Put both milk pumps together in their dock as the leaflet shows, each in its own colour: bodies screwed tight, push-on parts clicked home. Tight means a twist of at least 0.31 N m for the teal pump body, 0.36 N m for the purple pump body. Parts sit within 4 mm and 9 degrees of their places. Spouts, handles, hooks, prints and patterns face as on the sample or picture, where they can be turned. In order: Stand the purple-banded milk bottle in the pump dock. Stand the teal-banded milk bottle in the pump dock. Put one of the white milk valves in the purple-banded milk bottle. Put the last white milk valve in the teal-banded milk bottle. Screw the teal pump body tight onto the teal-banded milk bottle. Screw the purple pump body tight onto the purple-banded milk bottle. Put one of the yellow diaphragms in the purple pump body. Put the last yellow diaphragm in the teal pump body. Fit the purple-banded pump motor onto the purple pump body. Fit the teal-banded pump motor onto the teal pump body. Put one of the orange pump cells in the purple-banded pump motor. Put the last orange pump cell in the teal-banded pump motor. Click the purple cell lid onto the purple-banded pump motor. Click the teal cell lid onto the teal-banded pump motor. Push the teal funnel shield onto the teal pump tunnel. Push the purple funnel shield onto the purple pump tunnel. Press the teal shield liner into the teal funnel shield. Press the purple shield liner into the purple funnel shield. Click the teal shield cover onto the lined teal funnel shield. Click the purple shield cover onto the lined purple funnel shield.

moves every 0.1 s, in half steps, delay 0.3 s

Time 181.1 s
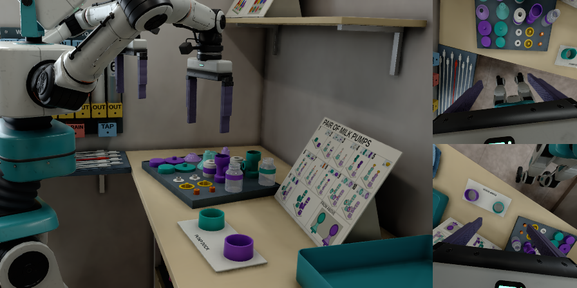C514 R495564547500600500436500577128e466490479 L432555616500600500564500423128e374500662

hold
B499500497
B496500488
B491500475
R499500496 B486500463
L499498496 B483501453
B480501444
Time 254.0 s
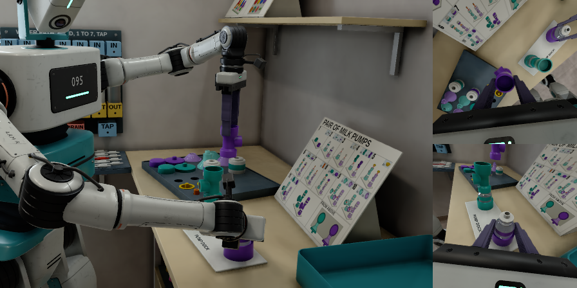C514 R517617501515550585598500483053e439565418 L511573572500600500469500405050e469528630

L509484414499464498500e529470434
L508486413498464501500e529480427
L509484414498464501500
L507482415499464498500
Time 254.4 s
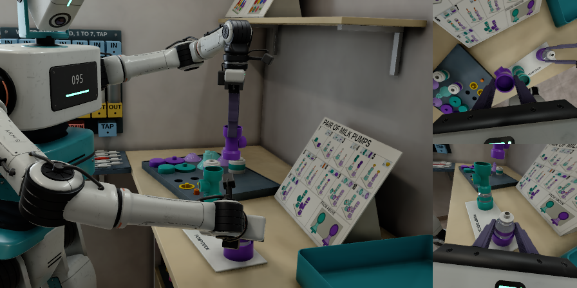C514 R517617501515550585599500483053e439564419 L512569553500600501496501400050e478521616

L507484415499464498500
L509484414499464498500
L509486414499466498500
L507492415499466498500
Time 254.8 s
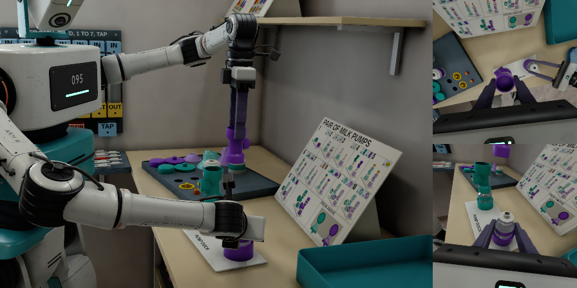C514 R517617501515550585598500483053e439564419 L514566534499600500524501403050e483517599

L507504415499464498500e497490416
L508532423500468500500e496504424
L508558433500472500500e497522441
L505578455499482498500
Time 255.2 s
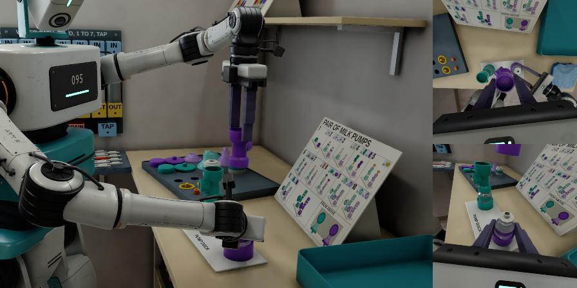C514 R517617501515550585598500483053e439564419 L516563515500600500549500413050e485514580

L503584478499492498500
L499568493
L499546498
L500522500
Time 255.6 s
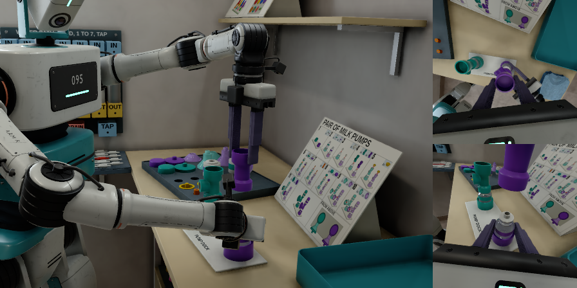C514 R517617501515550585598500483053e439564419 L517575500499600501566501425050e484518567

hold
hold
hold
hold
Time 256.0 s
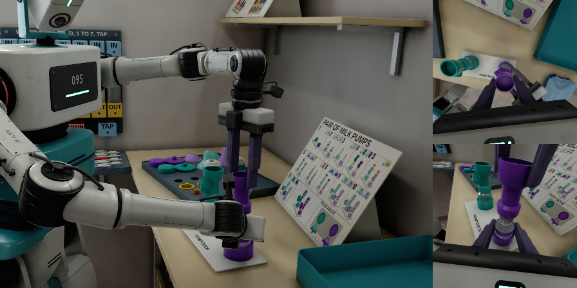C514 R517617501515550585598500483053e439564419 L517586499500600500567500426050e486524567

L501510502
L502520503500498500500
L501528502
L500528500
L500526500
L500522500
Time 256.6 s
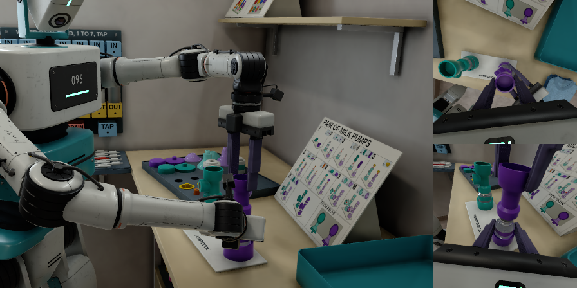C514 R517617501515550585598500483053e439564419 L517588500500600500567500426050e486525568

L500514500
hold
hold
L500502500500546500500e498494504
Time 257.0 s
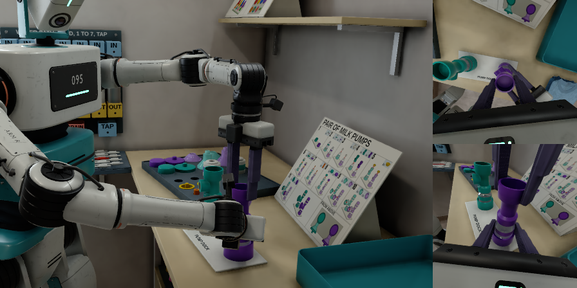C514 R517617501515550585598500483053e439564419 L517593500500600500567501426051e486528568

L500502500500590500500
L500502500500606500500
L500502500500606500500
L500502500500606500500e500500503
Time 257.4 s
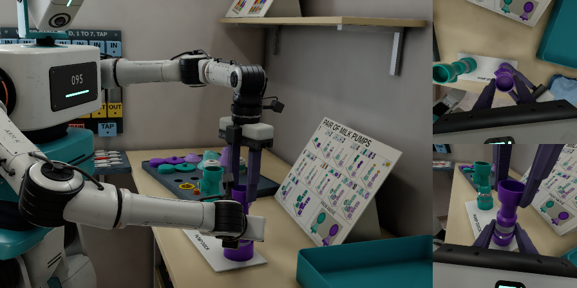C514 R517617501515551585598500483053e439564419 L517594500500600500557500418050e486528568

L500502500500606500500
L501502502500606500500
L500502503500606500500
L500502503501606502500e500502497
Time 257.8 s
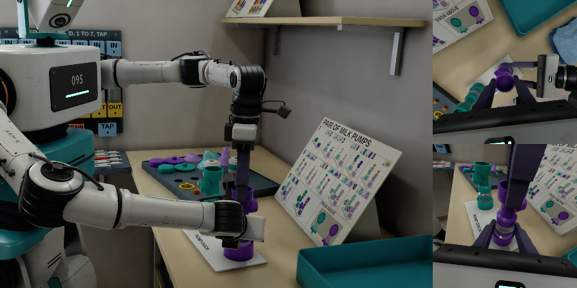C514 R517617501515550585598500483053e439564419 L517594500500600500480500402050e486529568

L500500500501606502500
L500500500501606502500
L498500501500606500500e500498500
L500500503502606499500
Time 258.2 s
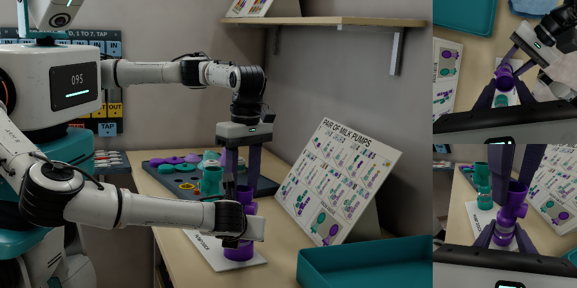C514 R517617501515550585598500483053e439564419 L517594500500600500415500447050e486530569

L501500502502606499500
L501500502503606500500
L501500502503606500500e498496497
L500500503502606499500
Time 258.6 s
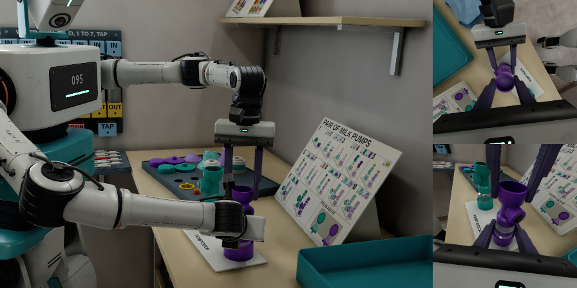C514 R517617501515550585598500483053e439564419 L517594500500600499403500524050e486530569

L500500503502606499500
L501500502502606499500
L501500502502606499500e501500494
L501500502502606499500
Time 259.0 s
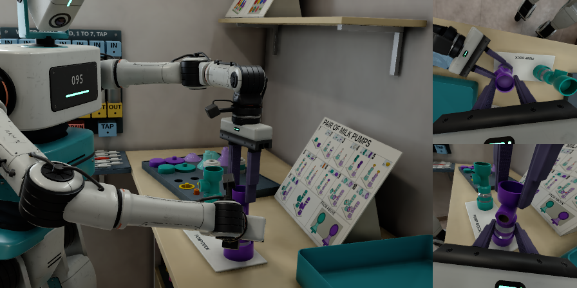C514 R517617501515550585598500483053e439564419 L517594500499600499450500587050e487530569

R500500500 L501500502502608499500
L501500502502608499500e499496496
L501500502502598499513
L501498502502560499500
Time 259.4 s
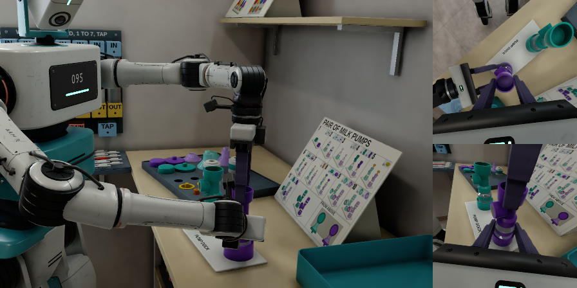C514 R517617501515550585598500483053e439564419 L517594500499600499528501596050e487531568

L501498502502522499500
hold
hold
hold
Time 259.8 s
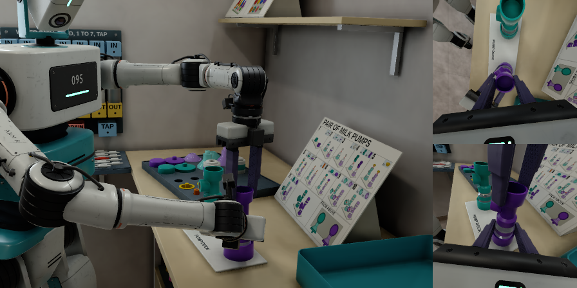C514 R517617501515550585598500483053e439564419 L517594500499600500581501558050e486531568

L499500498500492500500
L499500498500458500500
L499500498500420500500e500498500
L500500500502402499500
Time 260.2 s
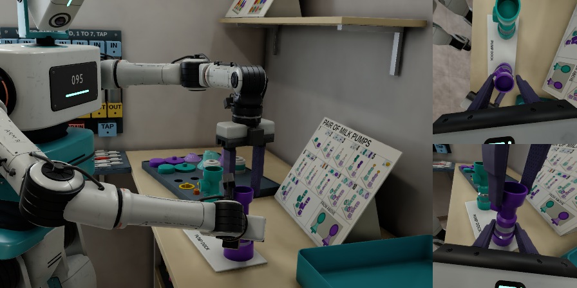C514 R517617501515550585598500483053e439564419 L517594500499600500582500557063e486531568

L500500500502400499500
L500500500500400500500e500496500
L500500500500400500500
L500500500500400500500
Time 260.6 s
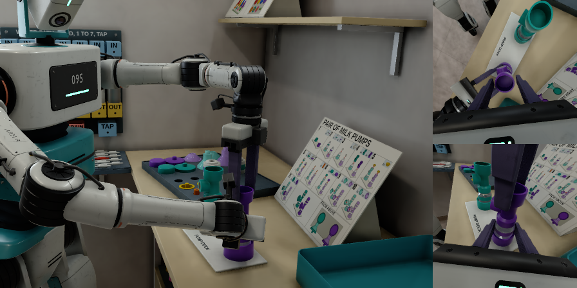C514 R517617501515550585599500483053e439564419 L517594500500600501544500590063e486531568

L500500500500400500500e500496503
L500500500502398499500
L500500500502398499500
L500500500500400500500
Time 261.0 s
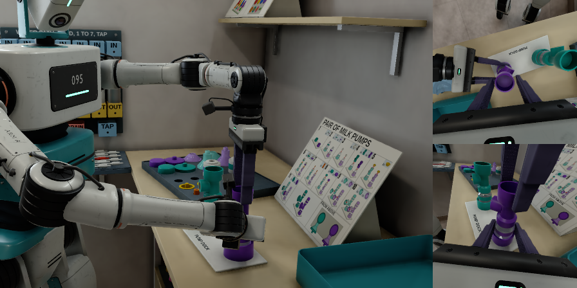C514 R517617501515550585598500483053e439564419 L517594500499600500470500595063e486531568

L501500502500400500500e500494500
L498500501500400500500
L499500498500400500500
L500500500500400500500
